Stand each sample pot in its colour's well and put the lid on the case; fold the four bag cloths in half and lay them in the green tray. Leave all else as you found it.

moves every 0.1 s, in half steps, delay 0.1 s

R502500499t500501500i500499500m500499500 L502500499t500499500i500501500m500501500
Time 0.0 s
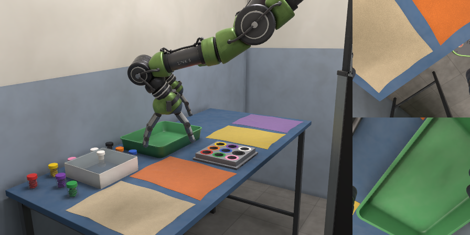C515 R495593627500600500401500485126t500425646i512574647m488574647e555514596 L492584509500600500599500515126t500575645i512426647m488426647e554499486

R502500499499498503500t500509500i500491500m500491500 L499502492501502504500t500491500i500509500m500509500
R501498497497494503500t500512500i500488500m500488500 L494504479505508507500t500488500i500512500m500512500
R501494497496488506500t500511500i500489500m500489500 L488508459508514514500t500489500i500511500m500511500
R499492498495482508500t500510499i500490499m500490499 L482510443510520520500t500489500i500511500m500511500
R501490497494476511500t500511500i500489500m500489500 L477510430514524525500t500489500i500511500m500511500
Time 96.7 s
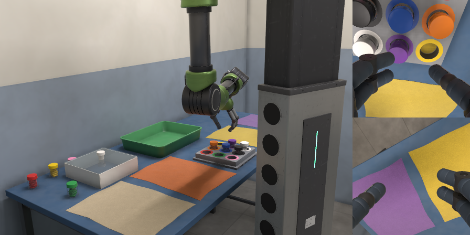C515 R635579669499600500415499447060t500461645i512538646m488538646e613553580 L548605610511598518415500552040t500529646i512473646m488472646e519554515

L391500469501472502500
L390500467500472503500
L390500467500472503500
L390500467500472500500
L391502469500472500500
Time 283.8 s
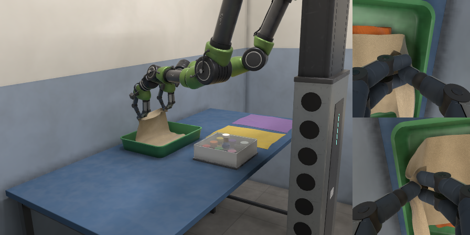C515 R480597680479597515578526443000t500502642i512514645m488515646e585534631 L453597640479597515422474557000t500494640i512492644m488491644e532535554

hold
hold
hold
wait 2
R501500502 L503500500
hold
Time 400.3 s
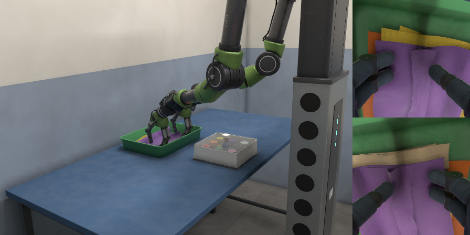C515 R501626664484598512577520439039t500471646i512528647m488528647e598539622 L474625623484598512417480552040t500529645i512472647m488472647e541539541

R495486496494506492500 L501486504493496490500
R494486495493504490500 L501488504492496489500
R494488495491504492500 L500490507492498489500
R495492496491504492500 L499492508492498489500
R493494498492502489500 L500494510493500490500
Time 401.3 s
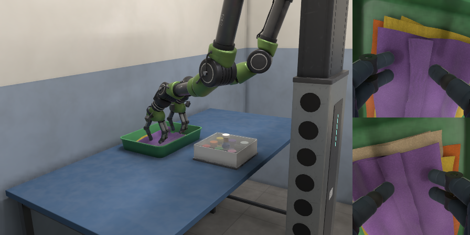C515 R498621663499600500575501434039t500471646i512528647m488528647e588536626 L473621627499600500414499551040t500529645i512472647m488472647e534537551

R492498499492500489500 L498500511493500490500
R490498497492500489500 L497500510493500490500
R490498497493500490500 L498498511493500490500
R490500497493500490500 L498500511492500489500
R492500499492500489500 L498500511492500489500
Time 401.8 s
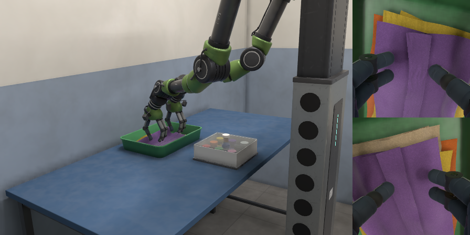C515 R496621662506600495575492434039t500471646i512528647m488528647e582534628 L473621629506600495414508550040t500529645i512472647m488472647e531534556

R492502499492500489500 L497502510492500489500
R492504499492500489500 L497504510493500490500
R493508498493500490500 L497508510493500490500
R493512498493500490500 L499512506493500490500
R496516498493500490500 L499516506492500489500
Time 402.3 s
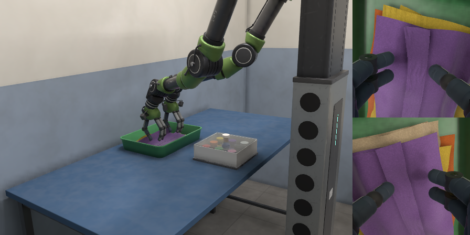C515 R494622662515598488574481435039t500471646i512528647m488528647e572529631 L472622632515598489415519549040t500529645i512472647m488472647e524529565

R494516499492500489500 L499518506492500489500
R494518499493500490500 L498518507493500490500
R496516498493500490500 L498514504494500492500
R499510498 L501510502
hold
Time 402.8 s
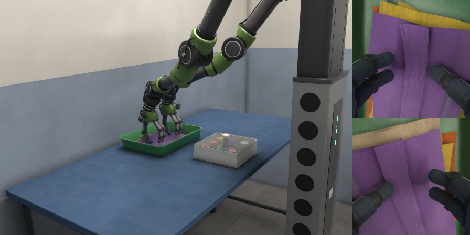C515 R493625662522596483572472436039t500471646i512528647m488528647e563523635 L472625633522596483417527548040t500529645i512472647m488472647e518522573

hold
L502500499
hold
hold
R500496500
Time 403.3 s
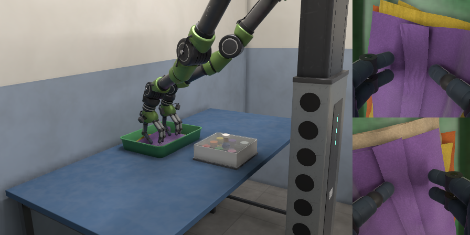C515 R493625662523596482572471437039t500471646i512528647m488528647e561521636 L472625633523596483417528548040t500529645i512472647m488472647e516521575

R500490500
R500488503
R496488505
R490494507
R486500508
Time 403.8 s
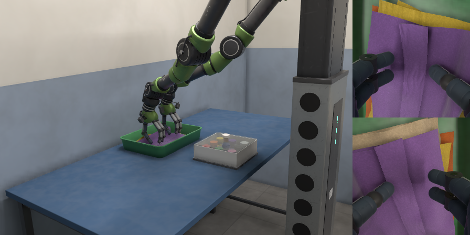C515 R492623662523596483572471437039t500471646i512528647m488528647e561521636 L472625633523596483417528548040t500529645i512472647m488472647e516521575

R489508508
R494514505
R498514501 L502500499
R502510499
R503506498
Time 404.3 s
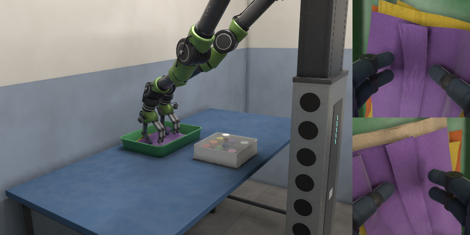C515 R490625664523596482572471437039t500471646i512528647m488528647e553514639 L472625633523596483417528548040t500529645i512472647m488472647e516521575

hold
hold
hold
R505500496 L503502498499498498500
R508500494 L506502495
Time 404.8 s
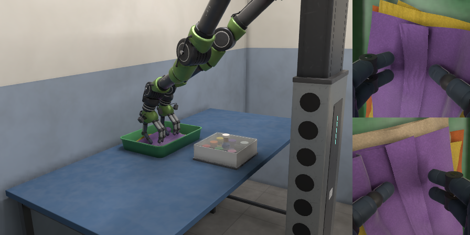C515 R490626664523596483572471437039t500471646i512528647m488528647e553514639 L472626633523596483417529548040t500529645i512472647m488472647e516521575

R511502492 L510502493
R515500489 L513500491
R516500488 L515500489
R519500486 L515500487
R519500486 L517502485
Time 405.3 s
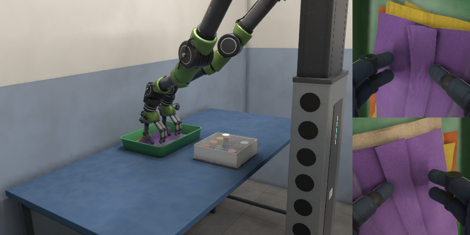C515 R493626661523596483572471437039t500471646i512528647m488528647e562521635 L474626631524596483417529547040t500529645i512472647m488472647e519524571

R519502486 L518502487
R521502485 L518502487
R521502485 L519500486
R521502485 L518500487
R519500486 L518502487
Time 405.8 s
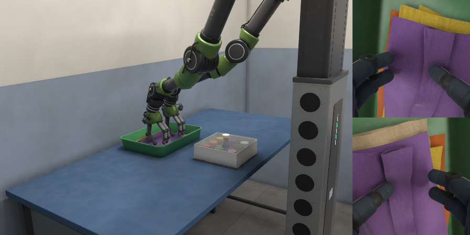C515 R497626658523596483572471437040t500471646i512528647m488528647e569527632 L478626628524596483417529547040t500529645i512472647m488472647e524528566

R518500487 L516502488
R516502488 L515502489
R511500492 L511500492
R510502493 L510500493
L506502495
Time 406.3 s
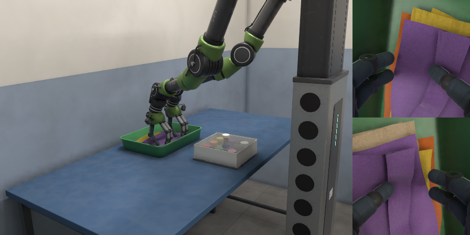C515 R500626656523596483572471437040t500471646i512528647m488528647e573530630 L481626626524596483417529547040t500529645i512472647m488472647e526530563

hold
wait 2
R502500499
R502498499 L502498499
R503486498 L502486499
R502472499 L502472499
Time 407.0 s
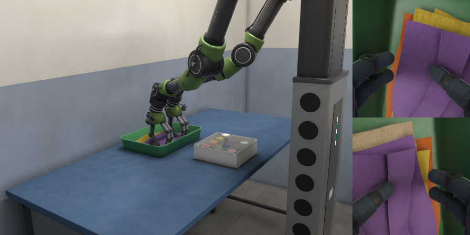C515 R500625656523596483572471437040t500471646i512528647m488528647e574530630 L481625626524596482417529547040t500529645i512472647m488472647e527531562

R502460499 L500458500
R503456500501498502500 L499454498
R501456504504498502500 L494454499502502503500
R500458510506498505500 L489458498506502505500
R499462516507498510500 L483462497509504508500
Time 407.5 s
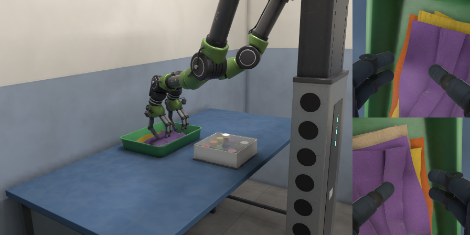C515 R500617657522596484573473437040t500471646i512528647m488528647e579532629 L480616626522596484417528548040t500529645i512472647m488472647e529533559

R499466518508498511500 L478466497509504513500
R498468521509496513500 L473468497511504515500
R498468524511496515500 L472470496511504515500
R498468524511496515500 L472468496511504515500
R498468524511498515500 L473470497511504515500
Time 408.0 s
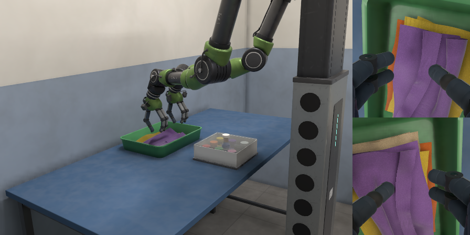C515 R499608662512599492576485437040t500471646i512528647m488528647e586536627 L474608626512599491416515553040t500529645i512472647m488472647e532536552

R499468523511498515500 L472468499512506516500
R499470523511496515500 L473470497512506513500
R500474520509496513500 L478474497511504512500
R497478517508498511500 L480478497508502511500
hold
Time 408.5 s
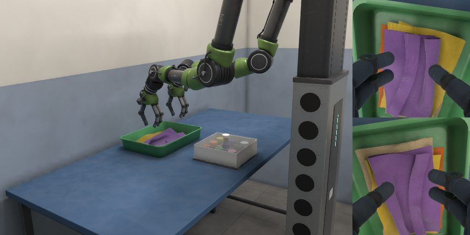C515 R499602667503600499579497438040t500471646i512528647m488528647e591537626 L468602626503600499417503556040t500529645i512472647m488472647e534537549

hold
hold
hold
R502500499 L499514506
L497530512499500498500
L496544518
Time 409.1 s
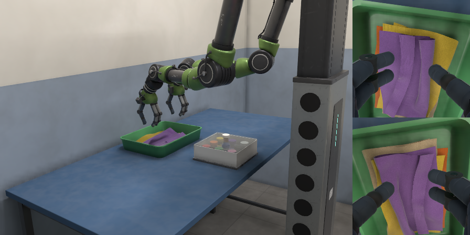C515 R498601668501600500579500438040t500471646i512528647m488528647e592537626 L467603626501600500417501556040t500529645i512472647m488472647e533537549

L494550522498500497500
L494552522
L495552521499498498500
L496554515500498497500
L498552511
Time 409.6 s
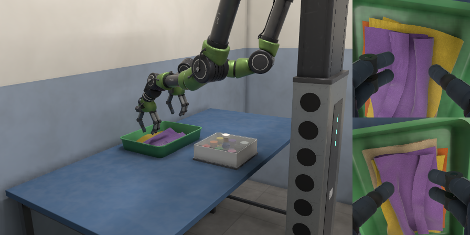C515 R498601668501600500579499438040t500471646i512528647m488528647e592537626 L465613631502600498417503556040t500529645i512472647m488472647e529534555

L499546506
L500538503
L501528502
L498520501
L497514502
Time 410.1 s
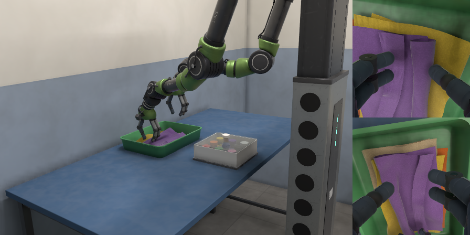C515 R498601668501600500579499438040t500471646i512528647m488528647e592537626 L465622632503600498417504555040t500529645i512472647m488472647e526532560

L494510505
L492506506
L490506507
L492508506
L492508506
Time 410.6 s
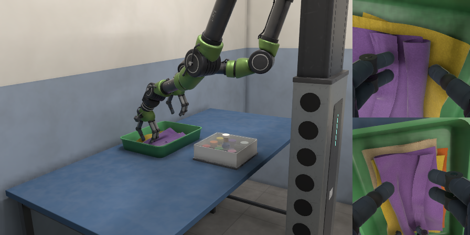C515 R498601668501600500579499438040t500471646i512528647m488528647e592537626 L463624633503600498417504555040t500529645i512472647m488472647e524530562

L494508505
L494510505
L494512505
L494512505
hold
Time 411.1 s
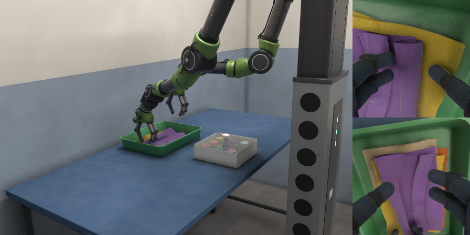C515 R498601668501600500579500438040t500471646i512528647m488528647e592537626 L461626635503600498417504555040t500529645i512472647m488472647e520527567

hold
hold
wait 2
L502502499501500504500
L502504499503498508500
L502506499504498509500
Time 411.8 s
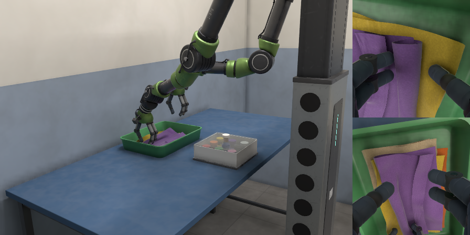C515 R498601668501600500579499438040t500471646i512528647m488528647e592537625 L461626635502600499417502555040t500529645i512472647m488472647e520527567

L502506499506498508500
L503504498504500505500
hold
hold
hold
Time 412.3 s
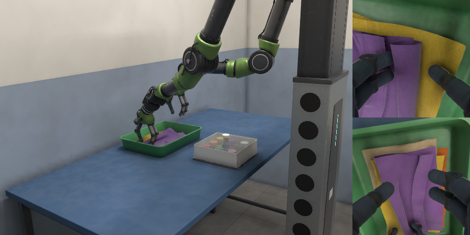C515 R498601668501600500579499438040t500471646i512528647m488528647e592537626 L461627635498600501416498555040t500529645i512472647m488472647e522528565

L497502500t500492500i500509500m500509500
L496500501501500502500t500497500i500502500m500502500
L494498502t500490497i500508498m500508498
L495496504t500495500i500506500m500506500
L494492505i500505500m500505500
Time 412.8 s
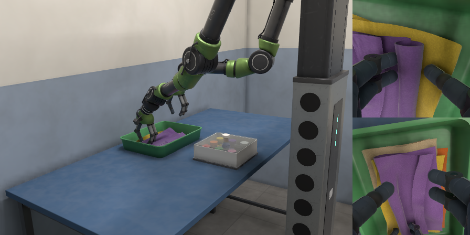C515 R498601668501600500579499438040t500471646i512528647m488528647e592537626 L460627636497600502416497555023t500520644i512480646m488480646e521528565

L494490505t500498502i500504501m500503501
L494488505t500498499i500503499m500503499
L495488504t500488496i500510497m500510497
L497492502t500481492i500515495m500515495
L498494501t500487494i500511496m500511496
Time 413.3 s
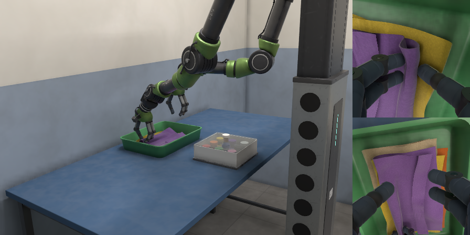C515 R498601668501600500579499438040t500471646i512528647m488528647e592537626 L459624637497600502416497555008t500513643i512487645m488487645e521528566

L498498501t500495499i500505499m500505499
Lt500501502i500501501m500500501
Lt500503503i500499502m500498502
Lt500503502i500499501
Lt500503502
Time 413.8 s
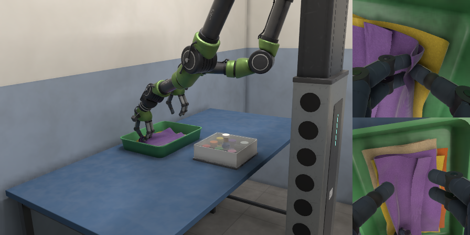C515 R498601668501600500579499438040t500471646i512528647m488528647e592537626 L458624637497600502416497555000t500508643i512492645m488492645e521527566

Li500499501m500499501
Lt500502501i500498501m500499501
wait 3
Lt500499500i500501500m500501500
Lt500492497i500506498m500506498
Lt500484493i500513495m500513495
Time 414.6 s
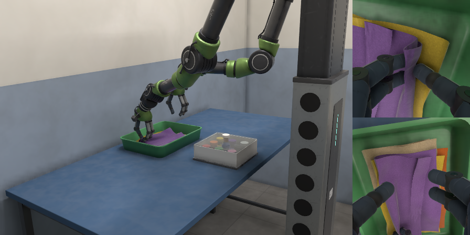C515 R498601668501600500579499438040t500471646i512528647m488528647e592537626 L458624637497600502416497555003t500511644i512491646m488490646e521527566

Lt500480489i500516492m500516492
Li500515493m500515493
Li500515493
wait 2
L502498499
L502492499
L502486499
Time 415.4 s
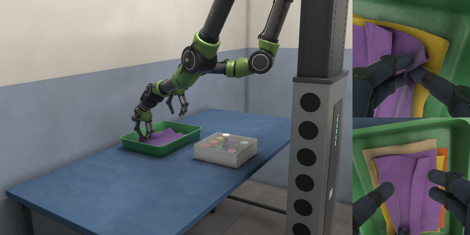C515 R498601668501600500579499438040t500471646i512528647m488528647e592537626 L458623637497600502416497555000t500506643i512494645m488494645e521527566

L500482500
L500478500
L500476500
L500480500
L502484499
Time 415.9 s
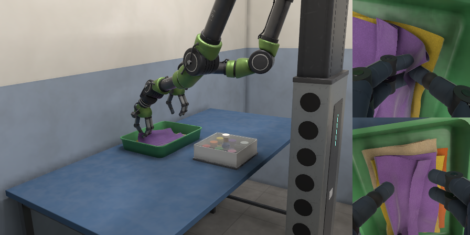C515 R498601668501600500579499438040t500471646i512528647m488528647e592537626 L458618637497600502416497555000t500506643i512494645m488494645e523529563

hold
hold
hold
L500500500
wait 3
L495498504
L490496507501500502500
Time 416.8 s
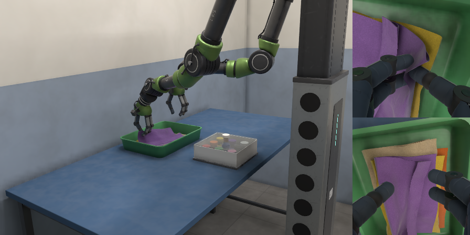C515 R498601668501600500579499438040t500471646i512528647m488528647e592537626 L458617637497600502416497555000t500506643i512494645m488494645e523529563

L487496512502500503500
L485496513502500503500
L485496513502500503500
L485494513502500503500
L485494513502500503500
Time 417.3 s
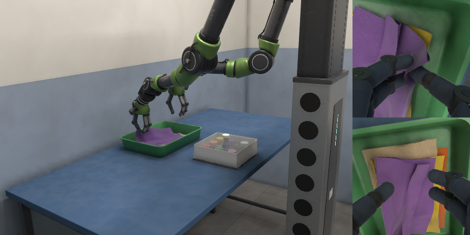C515 R498601668501600500579499438040t500471646i512528647m488528647e592537626 L455616640495600503416494555000t500506643i512494645m488494645e520527566

L485494513502500503500
L485494513502500503500
L487496512502500503500
hold
L497498502
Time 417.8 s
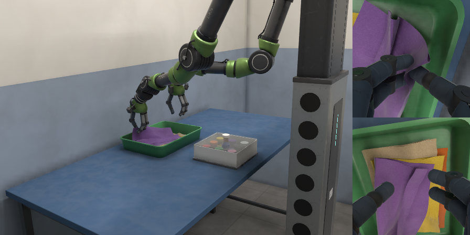C515 R498601668501600500579499438040t500471646i512528647m488528647e592537625 L452615643493600505417492555000t500506643i512494645m488494645e518525569

hold
hold
hold
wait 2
R487506499496500505500
R472512499494500509500
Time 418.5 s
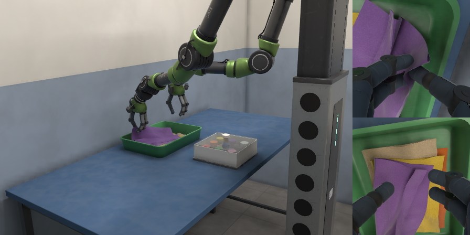C515 R498601668501600500579500438040t500471646i512528647m488528647e592537626 L451614643493600505417492555000t500506643i512494645m488494645e518525569

R459516498492500513500
R450518497492502516500
R449518498492502516500
R448520496492502516500
R448520496492500516500
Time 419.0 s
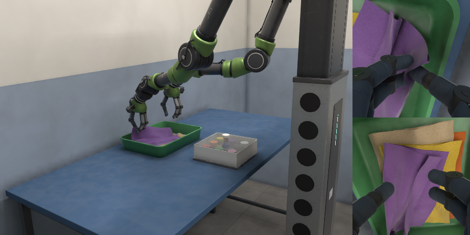C515 R488604667491599494578503437040t500471646i512528647m488528647e585535628 L451614643493600505417492555000t500506643i512494645m488494645e518525569

R450520497492500516500
R453522497491502514500
R458528496492502513500
R465536496
R472544496498500507500
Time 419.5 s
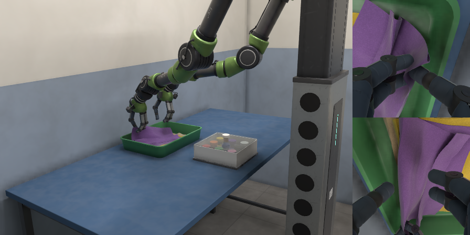C515 R478609667481598488577507436040t500471646i512528647m488528647e579532631 L451614643493600505417492555000t500506643i512494645m488494645e518525569

R478550494
R482552496
R486546495
R490536497
R495522496
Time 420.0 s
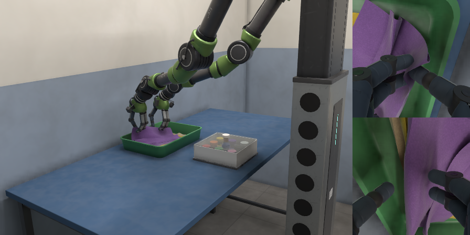C515 R472620666479597487577508436040t500471646i512528647m488528647e568526635 L451614643493600505417492555000t500506643i512494645m488494645e518525569

hold
hold
hold
hold
Rt500505500i500494500m500494500
R500500500
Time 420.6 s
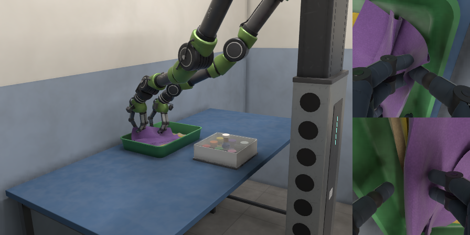C515 R472622666479597487577509436039t500471646i512528647m488528647e566525635 L451614643493600505417492555000t500506643i512494645m488494645e518525569

Rt500505500i500494500
Rt500505500i500494500m500494500
Rt500505500i500494500m500494500
Rt500505500i500494500m500494500
Rt500505500i500494500m500494500
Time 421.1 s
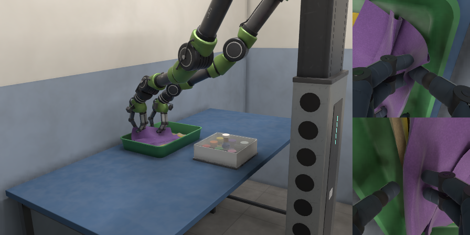C515 R471622666479597487577509436022t500480646i512518647m488519647e566524635 L451614643493600505417492555000t500506643i512494645m488494645e518525569

Rt500505500i500494500m500494500
Rt500505500i500494500m500494500
Rt500505500i500494500m500494500
Rt500505500i500494500m500494500
Rt500505500i500494500m500494500
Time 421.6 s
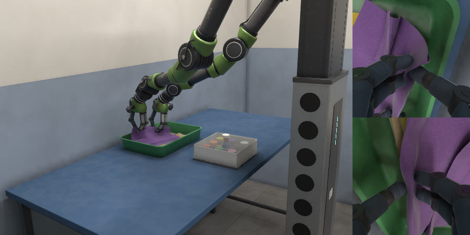C515 R471622666479597487577509436008t500486646i512511647m488511647e566524635 L451614643493600505417492555000t500506643i512494645m488494645e518525569

Rt500505500i500493500m500494500
Rt500505500i500493500m500494500
Rt500507499i500493499m500493499
Rt500508497i500493497m500493497
Rt500518491i500485493m500485493
